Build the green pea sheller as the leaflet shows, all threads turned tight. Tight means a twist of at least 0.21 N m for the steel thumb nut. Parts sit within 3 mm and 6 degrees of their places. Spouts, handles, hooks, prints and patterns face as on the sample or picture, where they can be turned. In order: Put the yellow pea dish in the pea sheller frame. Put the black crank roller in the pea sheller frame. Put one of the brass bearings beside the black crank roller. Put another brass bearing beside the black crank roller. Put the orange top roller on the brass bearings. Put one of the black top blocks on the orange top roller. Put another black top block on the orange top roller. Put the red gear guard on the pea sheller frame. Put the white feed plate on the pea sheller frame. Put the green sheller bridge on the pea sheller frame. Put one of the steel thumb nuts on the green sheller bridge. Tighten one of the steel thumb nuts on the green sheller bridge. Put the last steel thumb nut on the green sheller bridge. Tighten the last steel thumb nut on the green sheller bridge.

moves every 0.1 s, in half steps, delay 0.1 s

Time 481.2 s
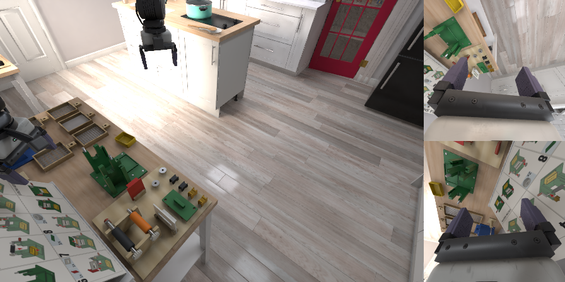C546 R395606329506600504487505401094e316566356 L456591430501600491595502532094e448538515

hold
B501500501
B504500505
B509500511
B515500516
B520500521
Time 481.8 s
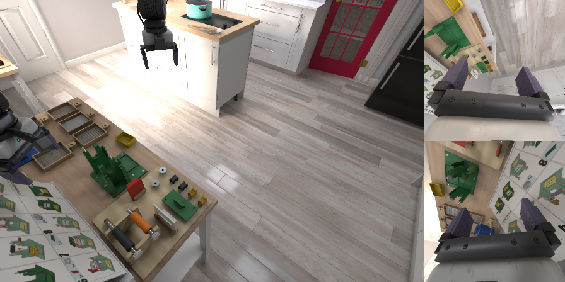C546 R399606329506600504489505401094e321566354 L459591431502600491594502534094e450538517

B524499527
B529499532
B534498536
B538496541
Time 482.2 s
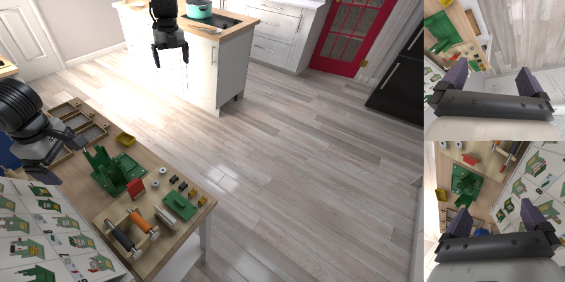C546 R419606329506600504497504400094e340566347 L469591436502600491591502542094e454538520

B543495545
B548494549
B552491553
B555487556
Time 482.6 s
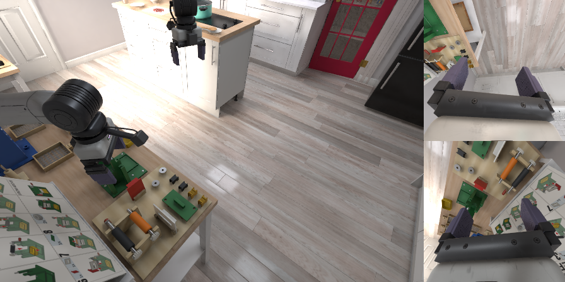C546 R451606331505600505511505401094e372566336 L486591443504600491584501554094e459538525

B559484559
B562481562
B564477564
B565473566
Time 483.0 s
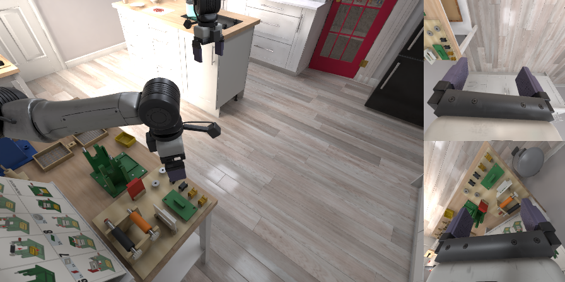C546 R490606334504600506528504404094e412566325 L505591451505600492573501568094e463538526

B566469567
B566465568
B565461568
B563458569
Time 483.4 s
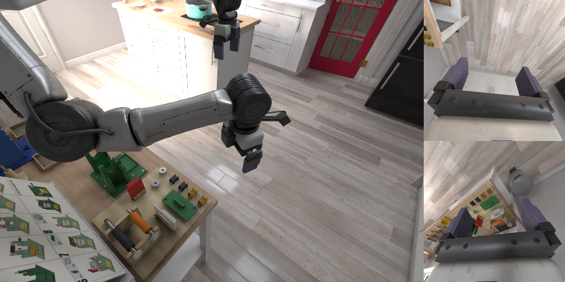C546 R530606341503600507547505412094e456566316 L521591459507600493558502581094e466538523

B560455568
B557453568
B553452566
B549450565
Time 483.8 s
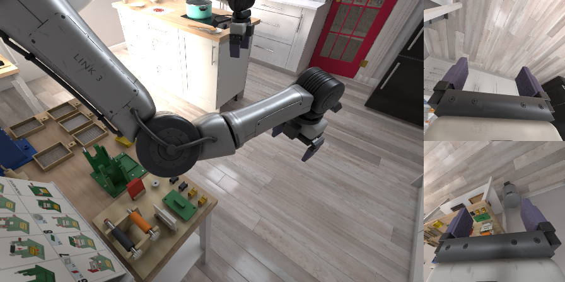C546 R566606350502600507563504423094e497566310 L533591464508600495541502591094e465538516

B545449563
B540451560
B536452557
B531454554
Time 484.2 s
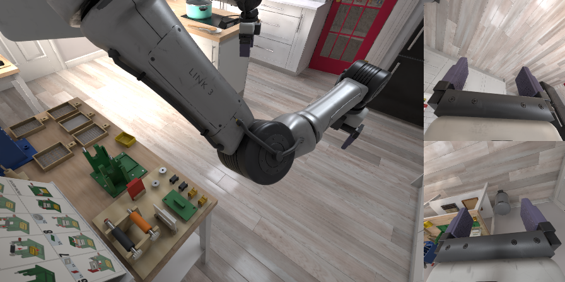C546 R592605361500600507576504436094e530566308 L540591467509600496523502597094e463538505

B527456551
B522460547
B519463542
B516467537
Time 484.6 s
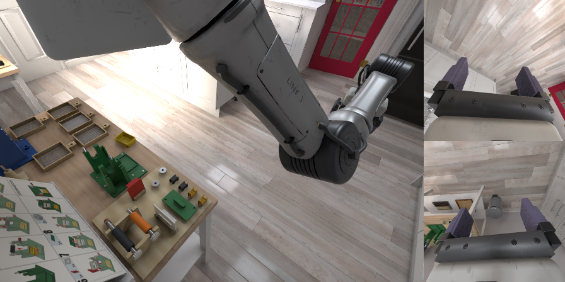C546 R608605371499600507585504448094e554566309 L541591467509600498509502600094e459538494

B512471533
B509475529
B508480524
B506485518
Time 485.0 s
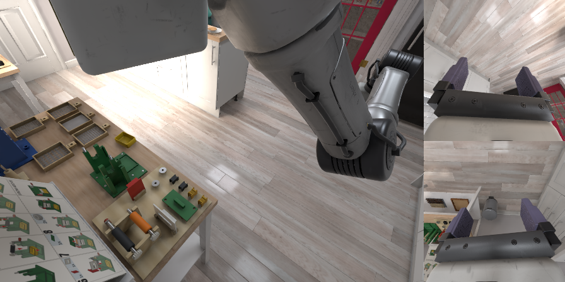C546 R616606377498600507590505456094e567566311 L540591467509600498499502600094e456538486

B503489513
B502493507
hold
hold
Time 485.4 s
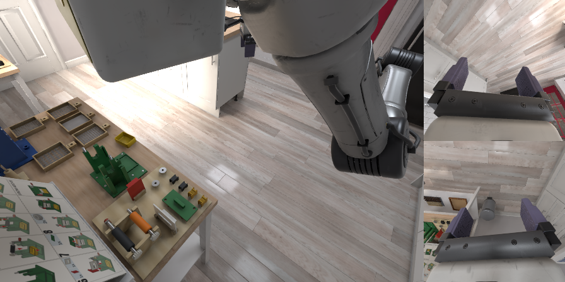C546 R619606379498600507591505459094e570566311 L540591467509600499496502600094e456538484

hold
hold
hold
E504500
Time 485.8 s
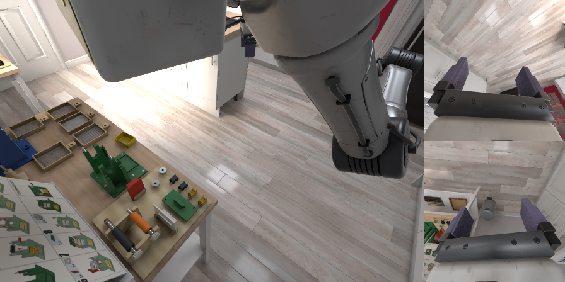C546 R619606379498600507591504459094e570566311 L540591467509600499496502600094e456538484

E519500
E545500
E576499
E606499
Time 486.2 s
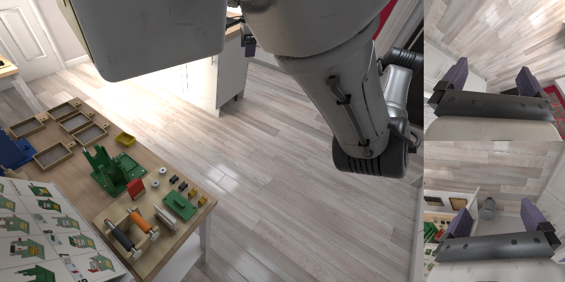C546 R619606379498600507591504459094e570566311 L540591467509600499496502600094e456538484

E632499
E651499
E663499
E666499
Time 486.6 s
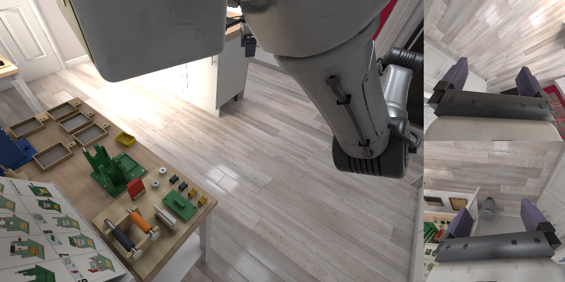C546 R619606379498600507591504459094e570566311 L540591467509600499496502600094e456538484

E661499
E648499
E628499
E601499
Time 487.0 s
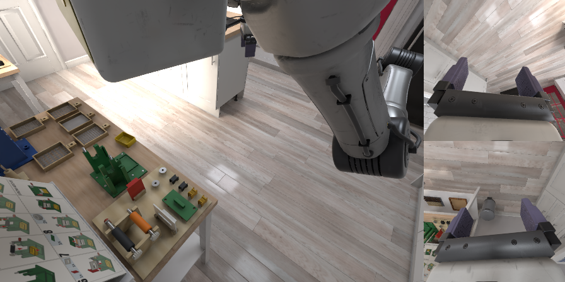C546 R619606379498600507591504459094e570566311 L540591467509600499496502600094e456538484

E568499
hold
hold
hold
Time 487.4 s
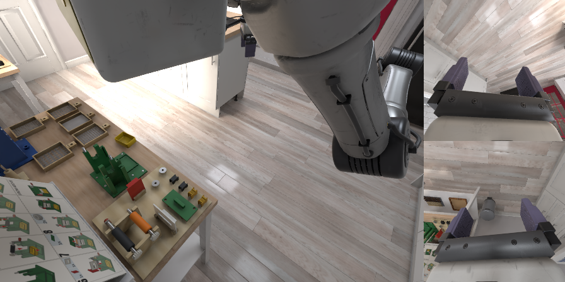C546 R619606379498600507591504459094e570566311 L540591467509600499496502600094e456538484

hold
hold
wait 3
L498504495498502499500
L498510483492508498500
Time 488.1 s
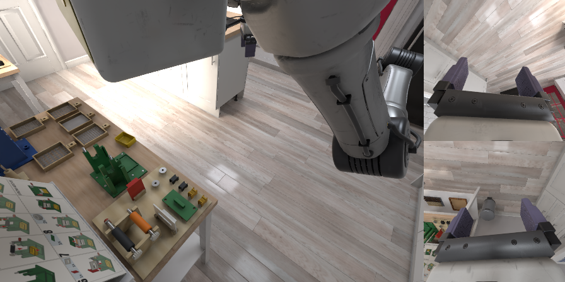C546 R619606379498600507591504459094e570566311 L540591466509600498497502600094e456538484

L498520471488514498500
L497526460481518497500e497506498
L493532446476522494500e492506498
L491534438472524489500e490508497
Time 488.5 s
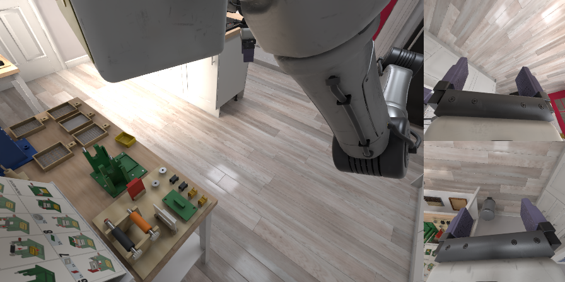C546 R619606379498600507591504459094e570566311 L539596458511598484510515598094e455539483

L486540426467526486500e485514494
L486538419462526481500e485516494
L484536413460524478500e483518493
L485534412459520475500e483518490
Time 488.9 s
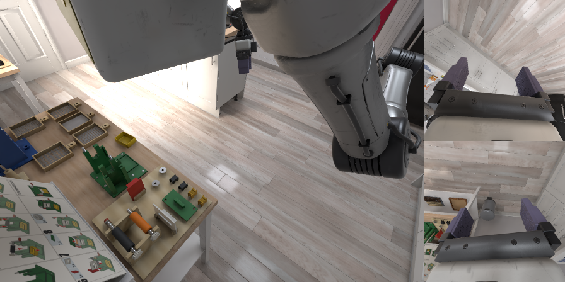C546 R619606379498600507591505459094e570566311 L536604441518588457531537588094e451543482

L482532412459516470500e481520489
L482530417461508467500e476520489
L482530426464498466500e475522488
L484530438471490466500e473520487
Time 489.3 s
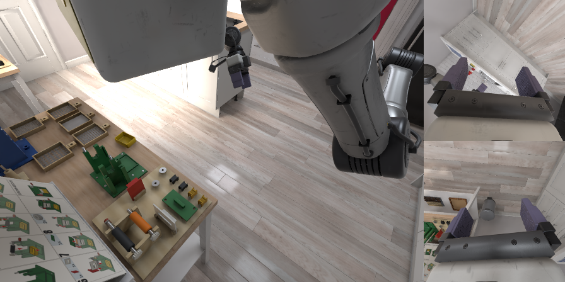C546 R619606379498600507591505459094e570566311 L533611424532567433546551573094e447547480

L482538454479482468500e473522487
L477546467488474473500e471522486
L470558481500468479500e469520485
L459570496512464486500e469518485
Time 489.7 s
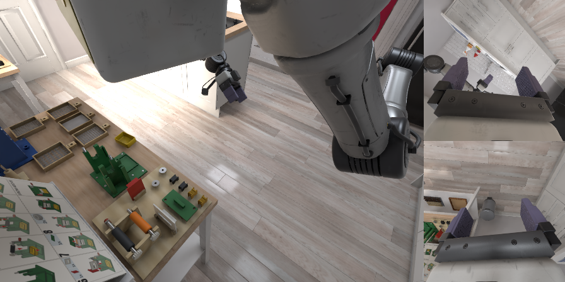C546 R619606379498600507591505459094e570566311 L528621416556552436543548576094e441551477

L445584508523464497500
L426596518532468509500e469516485
L405600523540472518500e469514485
L382604526545478530500e470512488
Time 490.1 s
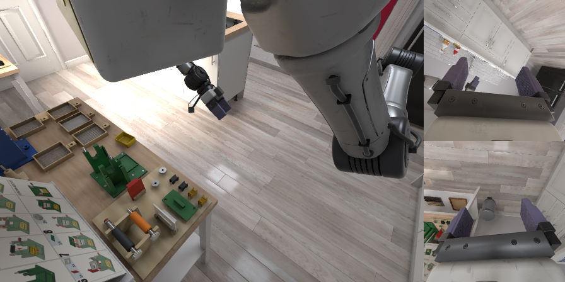C546 R619605379498600507591504459094e570566311 L513640419566565463522530593094e434555473

L361602523548488541500e471512486
L344592521548496550500e473510487
L331578516545504555500e475508488
L326562513541512557500e476508489
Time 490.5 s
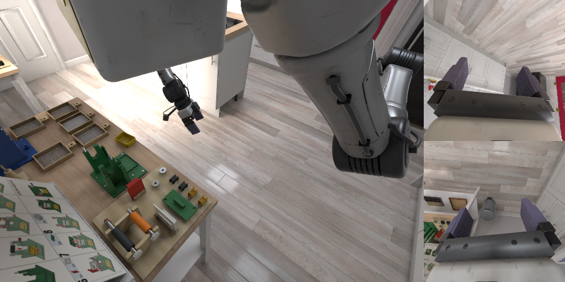C546 R619606379498600507591505459094e570566311 L480660423540591493512502599094e428557470

L322546511535518561500e476508489
L329528508530520562500e478506490
L338512504523522561500e481504489
L353498501517522555500e483504490
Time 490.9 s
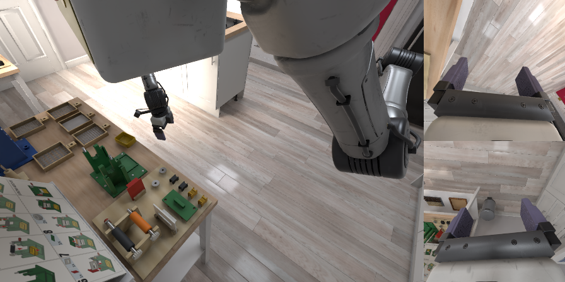C546 R619605379498600507591505459094e570566311 L443666425498599512529489595094e423559468

L370490499511522550500e484502491
L390484501507520545500e488502493
L411484499505516540500e491502495
L432484499504512530500e493504496
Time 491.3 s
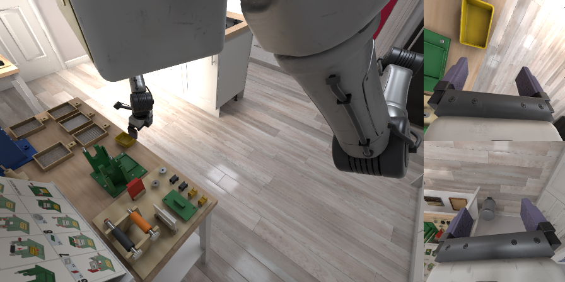C546 R619606379498600507591505459094e570566311 L419664425468592521545496589094e420559467

L454488500502510522500e495502497
L474492502500506512500
L491498500
hold
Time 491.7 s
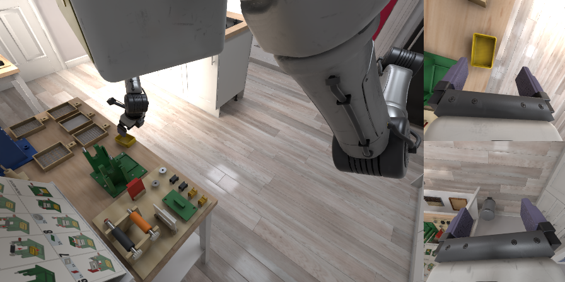C546 R619606379498600507591504459094e570566311 L412662425460588523550500587094e418559466

hold
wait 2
L496508503
L493518505
L486530508501500503500
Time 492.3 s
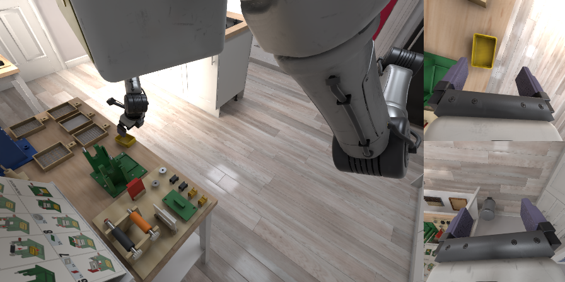C546 R619606379498600507591504459094e570566311 L412663425460589523550500587094e419560465

L483540509
L485536510
L490524506
L495510504
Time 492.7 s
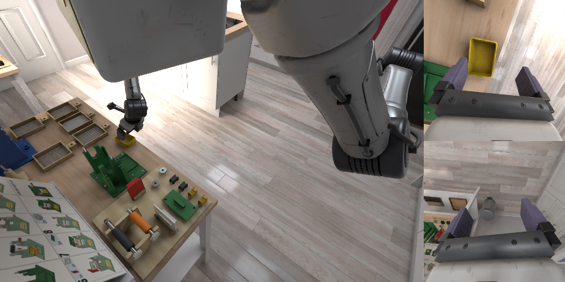C546 R619606379498600507591504459094e570566311 L408670427459588524550500587094e419563463

L499504502
hold
L500500500500500500460
L501500498500500500460
L501500498500500500460
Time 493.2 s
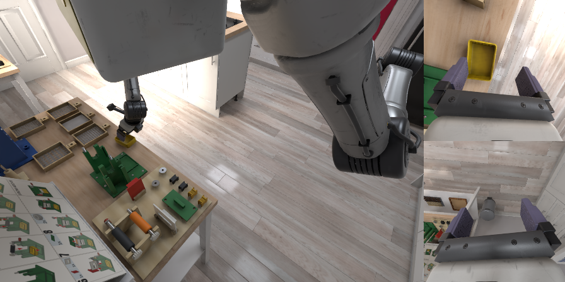C546 R619606379498600507591504459094e570566311 L408671427459588524550500587094e420563462

hold
L500500500500500500460
L500500500500500500460
L500500500500500500460
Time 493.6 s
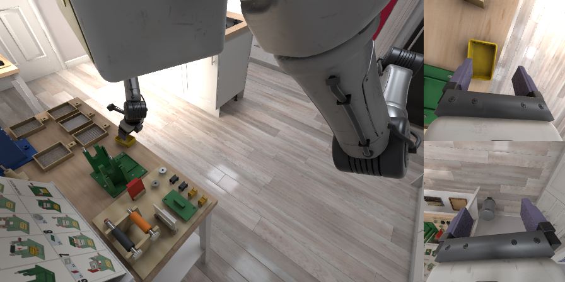C546 R619606379498600507591504459094e570566311 L408671427459588524550500587069e420563462

L500500500500500500460
L500500500500500500468
hold
hold
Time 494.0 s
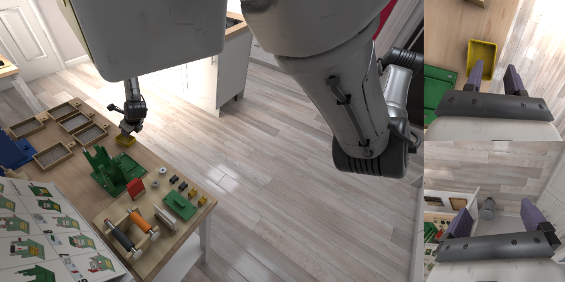C546 R619606379498600507591504459094e570566311 L408671427459588524550500587033e420563462

hold
hold
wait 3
L496506503
L491516504
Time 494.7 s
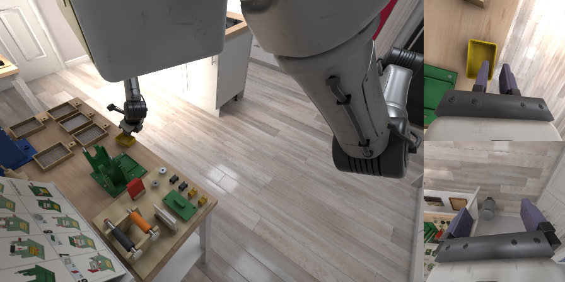C546 R619606379498600507591504459094e570566311 L408672427459588524550500587024e420563462

L487524507
L486526508500502500500
L486524508
L490518506
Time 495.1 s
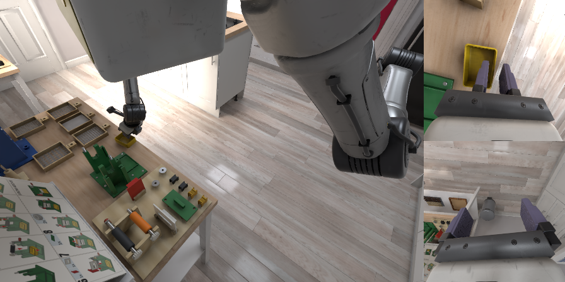C546 R619606379498600507591504459094e570566311 L405677429459588524550500586024e420566459

L495510502
hold
hold
L500500500500500500493
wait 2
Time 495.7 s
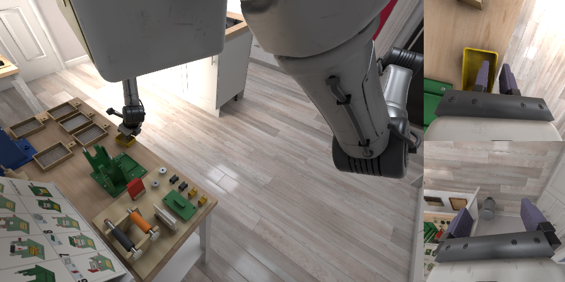C546 R619606379498600507591504459094e570566311 L404678429459588524550500586024e420566459

hold
L502500501500500500494
hold
L500500500500500500497
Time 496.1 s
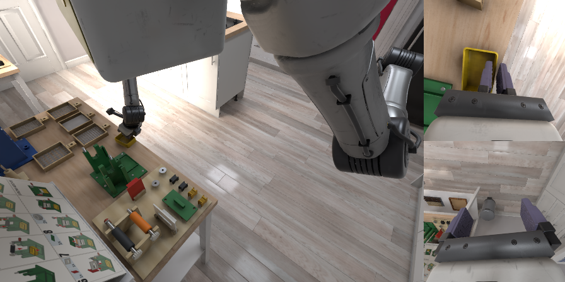C546 R619606379498600507591504459094e570566311 L405678429459588524550500586011e420566459

hold
L500500500500500500497
hold
hold
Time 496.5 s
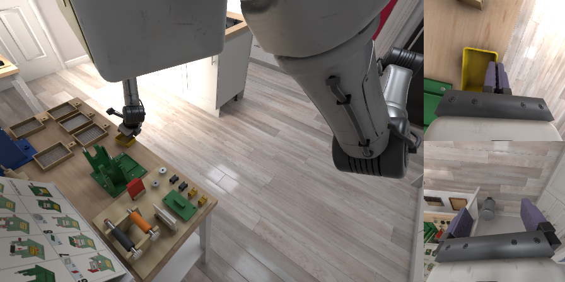C546 R619606379498600507591504459094e570566311 L405678429459588524550500586003e420566459

hold
L500490500
L501478498500500500504
L501468494
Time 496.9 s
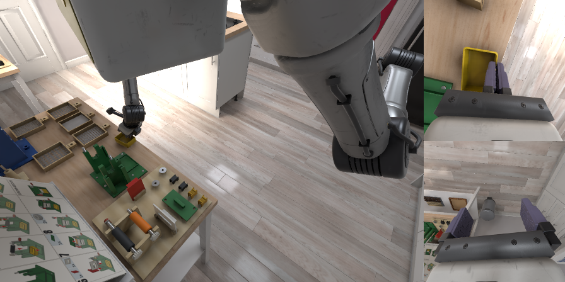C546 R619606379498600507591504459094e570566311 L405676429459588524550500586002e419565460

L504464484
L510466469500504500500
L518472455500508500500
L527484435500512500500
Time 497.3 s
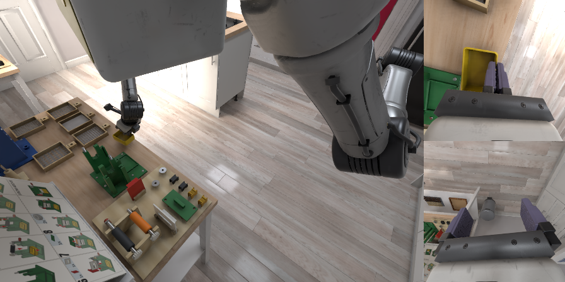C546 R619606379498600507591505459094e570566311 L407669423460588525553500585003e419564461

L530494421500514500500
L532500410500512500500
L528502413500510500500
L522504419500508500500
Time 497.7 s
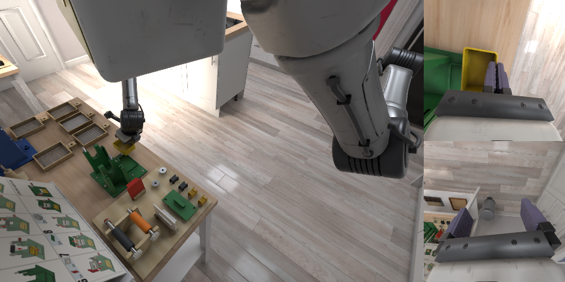C546 R619606379498600507591504459094e570566311 L413668405462588528560500580003e424572452

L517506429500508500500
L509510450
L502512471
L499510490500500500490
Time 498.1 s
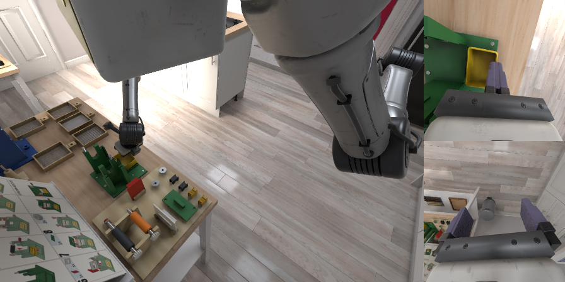C546 R619606379498600507591504459094e570566311 L416670394463588530563500578000e427578444

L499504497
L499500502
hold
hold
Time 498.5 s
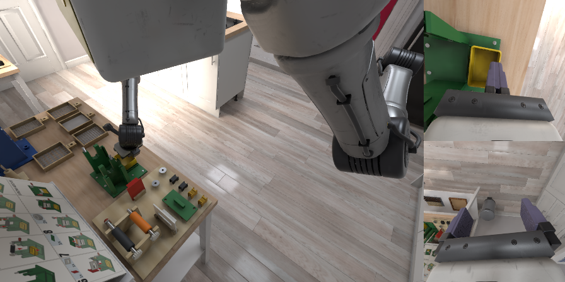C546 R619606379498600507591504459094e570566311 L415670394463588530563500578000e426578443

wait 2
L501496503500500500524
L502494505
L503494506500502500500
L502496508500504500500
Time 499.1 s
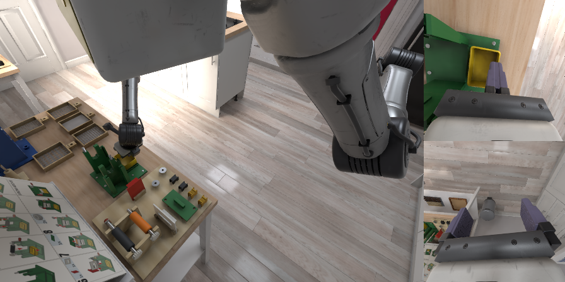C546 R619606379498600507591504459094e570566311 L416670395463588530563500578000e426578445

L502500508
L501504507
L501512503
L500518500
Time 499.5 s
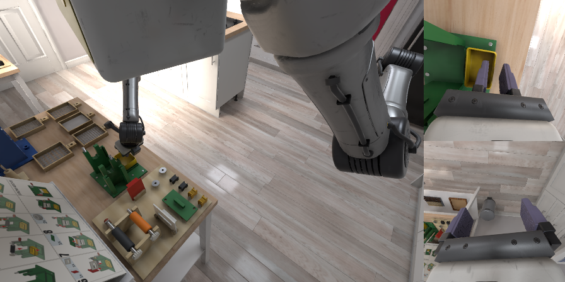C546 R619606379498600507591504459094e570566311 L416670396464588531564500577024e427577445

L501520498
L501516498
L500512500
L500508500
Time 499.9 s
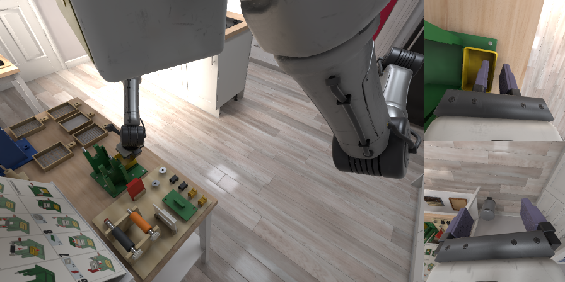C546 R619606379498600507591504459094e570566311 L416674396464588531564500577024e428579443

hold
hold
L500500500500502500492
hold
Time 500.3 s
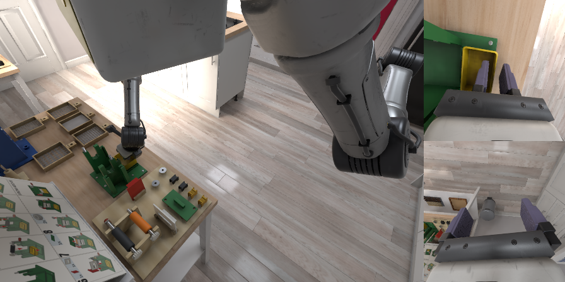C546 R619606379498600507591504459094e570566311 L416674396464588531565500576024e428579442

L500500500500500500500
hold
hold
hold
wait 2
